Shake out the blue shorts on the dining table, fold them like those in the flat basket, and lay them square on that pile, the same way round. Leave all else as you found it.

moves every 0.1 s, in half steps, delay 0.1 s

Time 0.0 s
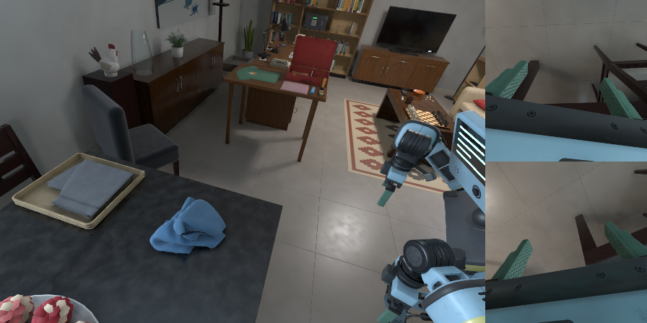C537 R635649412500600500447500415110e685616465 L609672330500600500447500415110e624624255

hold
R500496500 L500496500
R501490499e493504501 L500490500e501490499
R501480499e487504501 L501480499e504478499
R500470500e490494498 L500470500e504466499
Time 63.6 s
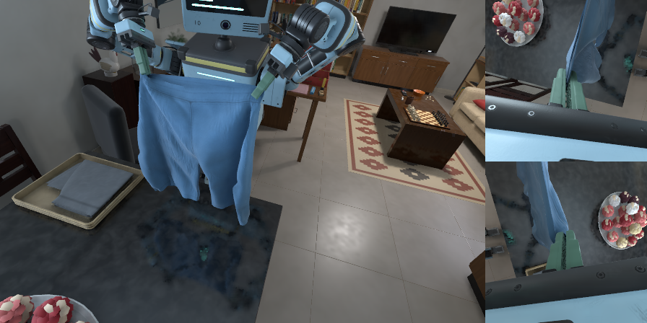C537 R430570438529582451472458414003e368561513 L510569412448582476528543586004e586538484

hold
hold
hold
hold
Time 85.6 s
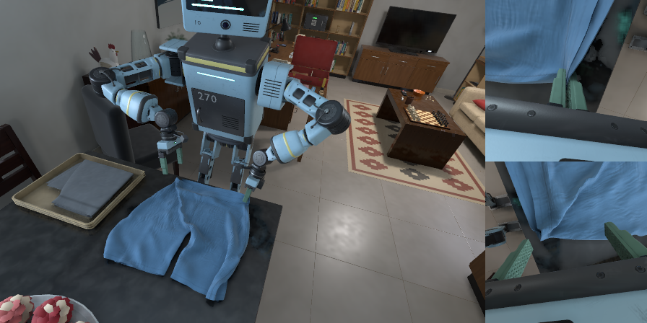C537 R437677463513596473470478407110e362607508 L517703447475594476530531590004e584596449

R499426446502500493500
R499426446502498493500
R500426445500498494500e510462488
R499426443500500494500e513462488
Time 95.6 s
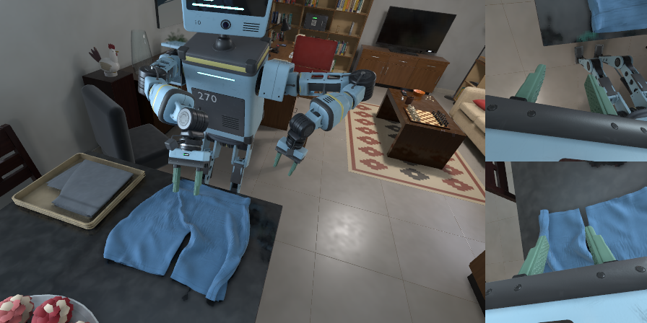C537 R465640388497583444404513524056e421591480 L551663455485599504417485554060e619580492

L458518520511478506500e505574490
L453518520511480506500e496572479
L450514517510484505500
L449510515510488502500
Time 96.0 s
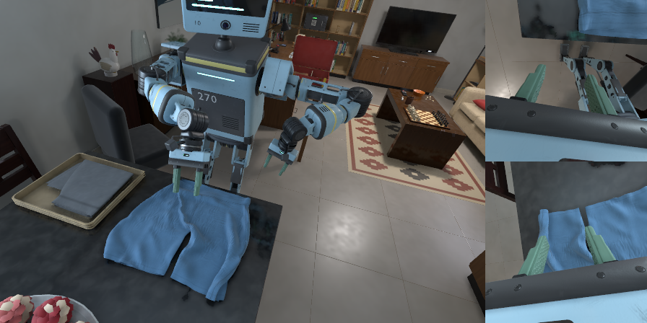C537 R465640388497583444404513524056e420591479 L541667459479597509411477539060e620596490

L446508515508492500500e476558460
L447504514507494499500e472544455
L450502511504494496500e470536454
L451502513503496494500e465532451
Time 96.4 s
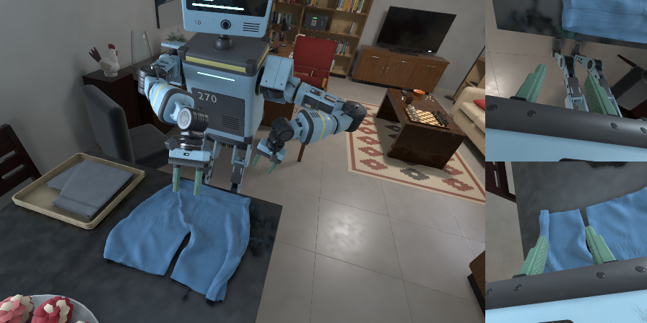C537 R465640388497583444404513524056e421591480 L530669462479597514408475532060e615608481

L456496509500498494500e463522452
L462496509499498493500e462516454
L466496507497500491500e460510455
L470492503496500490500e462504456
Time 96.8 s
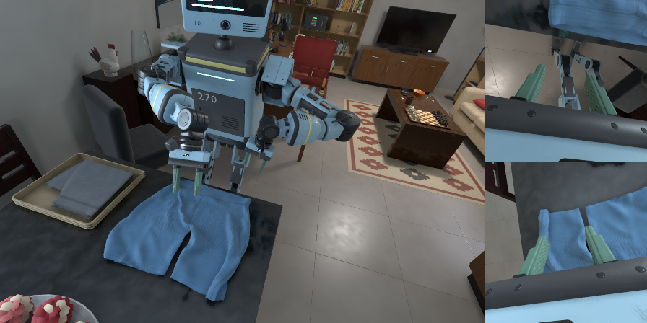C537 R465640388497583444404512524056e420591479 L521668465484598513407480530060e607614471

L474492505496500490500e462498459
L479494504493500490500e463496463
L482494501492500491500e466492466
L486494500493500493500e468490472
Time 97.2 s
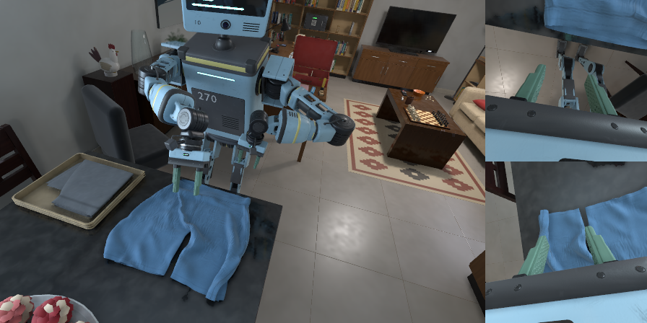C537 R465639388497583444404513524056e421591480 L515667465491599508406489531060e598614462

L487494498493500493500e471490475
L492492497493500493500e474488478
L493496498493500493500e479490481
L494496497495500494500e481492485
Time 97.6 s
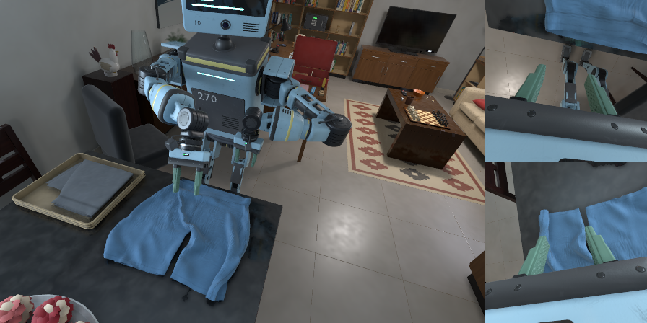C537 R465640388497583444404513524056e420591480 L513665465497600503405496531060e592612456

L496496498496500496500e488492490
L497500500e492494494
L499500499499500499500
hold
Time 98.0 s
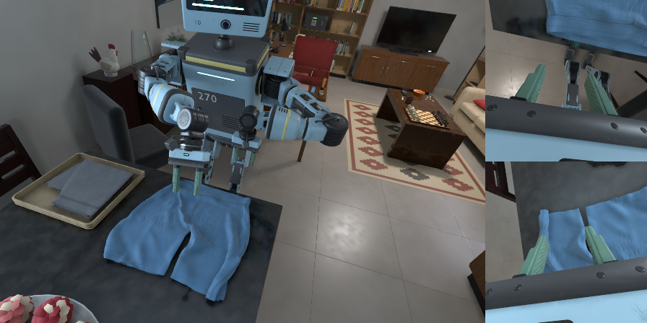C537 R465640388497583444404513524056e421591480 L512665464500600500405500531060e589610453

hold
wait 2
B502503500
B507511500
L501500499 B511518500
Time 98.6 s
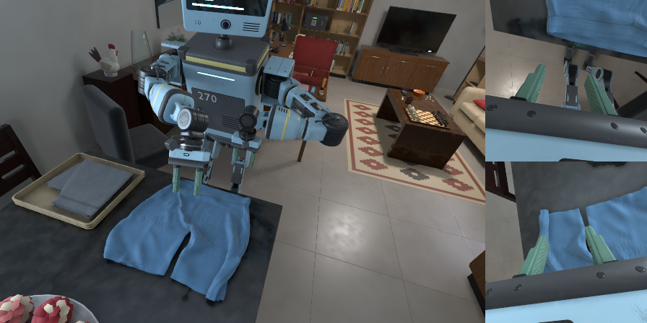C537 R465640387497583444404513524056e421591479 L512665464500600500405500531060e589610453

B513521500
B511517500
B506509500
hold
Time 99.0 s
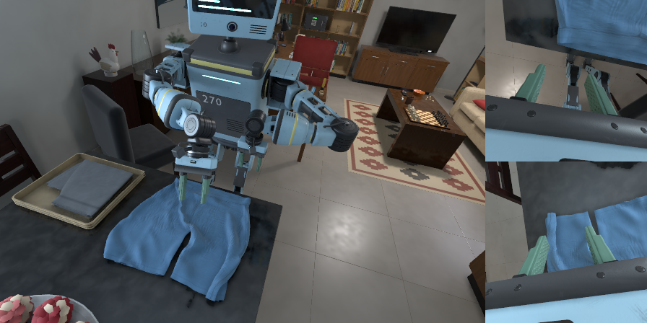C537 R472640379497583444404512524056e427591472 L519665456500600500405500531060e595610445

hold
B500500500
B502502500
B503504500
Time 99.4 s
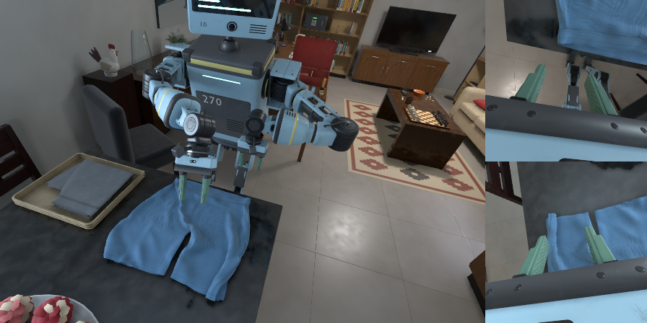C537 R471639380497583444404513524056e427591471 L518664457500600500405500531060e595610445

B503505500
B503505500
B503505500
B504506500
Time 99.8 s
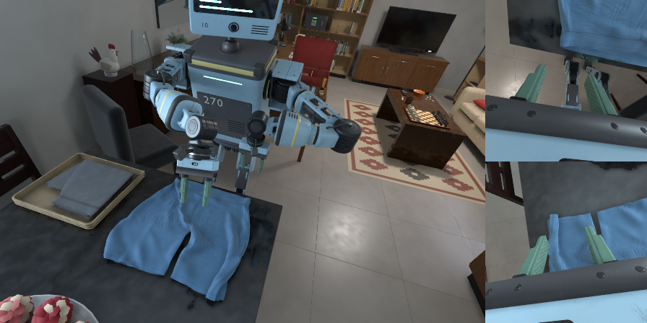C537 R472640378497583444404513524056e429591470 L520665454500600500405500531060e596610443

B504507500
B505507500
B505507500
L500500500 B505508500
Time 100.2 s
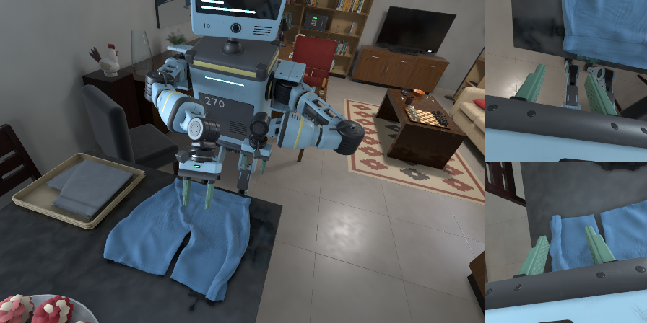C537 R475640375497583444404513524056e431591467 L522665452500600500405500531060e598610440

B505508500
B505509500
B506509500
B506509500
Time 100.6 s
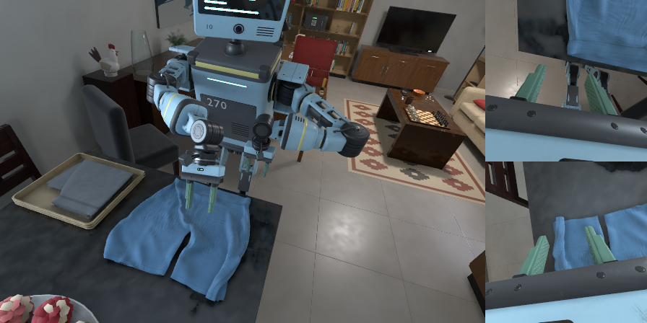C537 R477640372497583444404513524056e433591464 L525665448500600500405500531060e601610437

B506509500
B506509500
B506508500
B505508500
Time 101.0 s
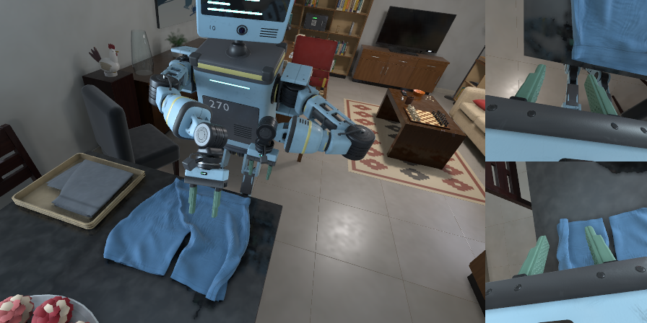C537 R480640368497583444404513524056e436591460 L528665445500600500405500531060e604610433

B505509500
B505509500
B505508500
B505507500
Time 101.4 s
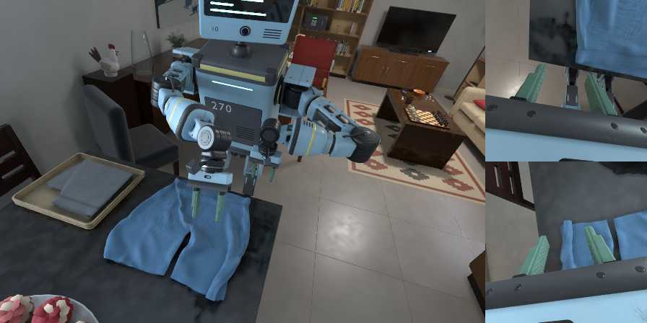C537 R483640364497583444404513524056e439591456 L531665441500600500405500531060e607610430

B505507500
B504507500
B504506500
B504505500
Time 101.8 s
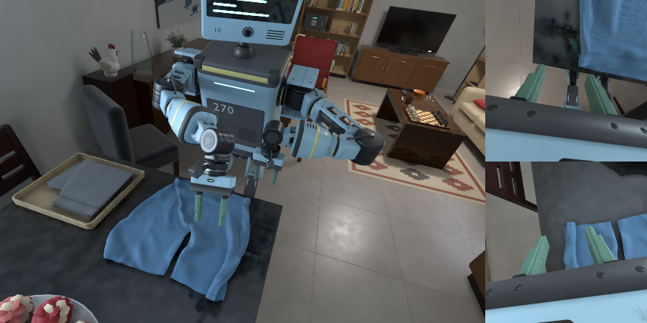C537 R485640361497583444404513524056e441591453 L533665438500600500405500531060e609610427

B503505500
B502504500
B502503500
B502503500
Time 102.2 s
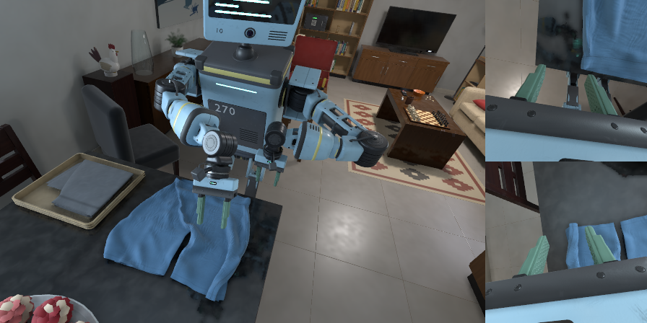C537 R487640359497583444404513524056e443591451 L535665436500600500405500531060e611610425

hold
hold
hold
hold
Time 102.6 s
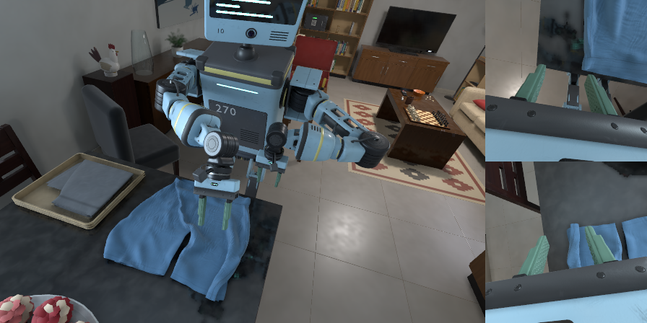C537 R488640358497583444404512524056e444591451 L535665435500600500405500531060e611610424

hold
hold
hold
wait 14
R500506500 L500504500
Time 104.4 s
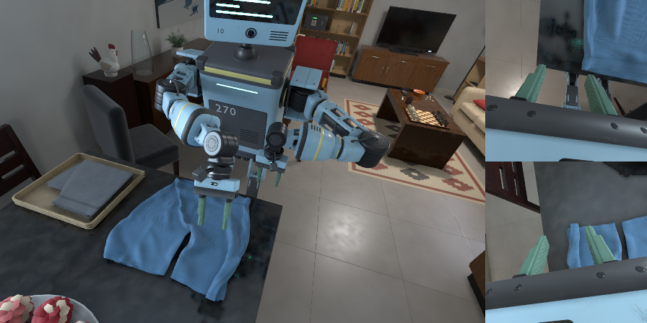C537 R488640359497583444404513524056e444591451 L535665435500600500405500531060e611610424

R500526500501500499500e493524493 L501518501501500499500e499544499
R500548500504500499500e484548482 L500536503504500499500e497586497
R500562500e477562478 L503562506507500499500e496600496
R500548497e475558479 L505580509510500496500e497590494
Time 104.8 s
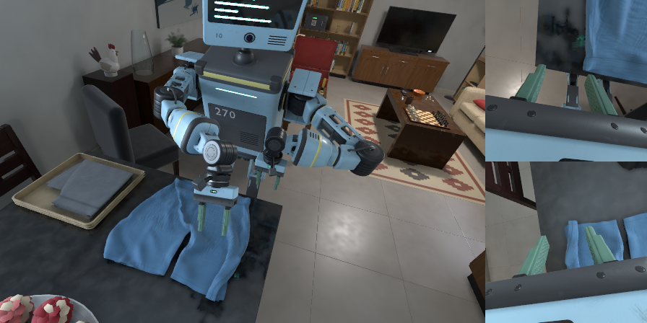C537 R487648359498584446404513524056e442597449 L535671436501600503405500531060e611619424

R500538500e478554482 L504582513511500495500e497578494
R500532500e482548487 L502568511510500496500e497566494
R500524500e486544488 L504556510509500497500e499556496
R499522499499500501500e486544488 L504552510507500499500e500552494
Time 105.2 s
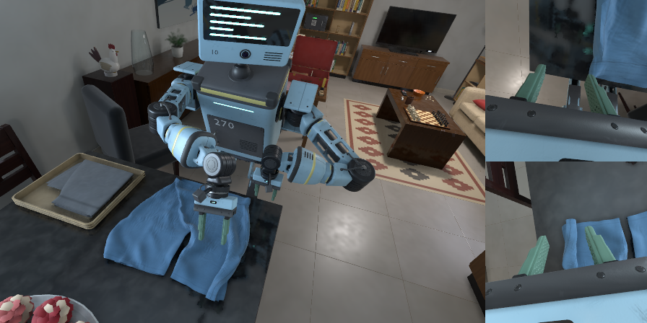C537 R488657359498584446404513524056e437609445 L536688439504599511405500531060e610637423

R500510500496500501500e488538490 L501534507504500499500e497544491
R500496500e493518496 L500512503
hold
hold
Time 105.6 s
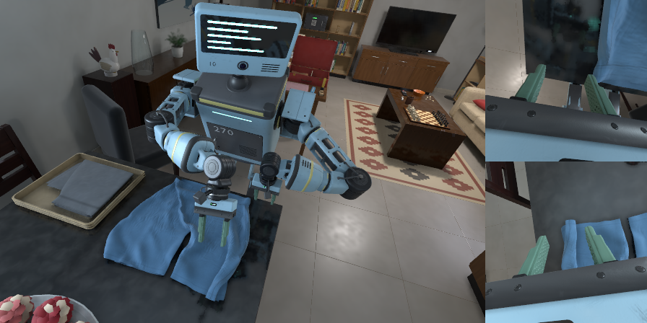C537 R488658359497583444404513524056e435616443 L537693440505599513405500531060e610646422

hold
hold
R457512507507500499504
R417524514513502499500
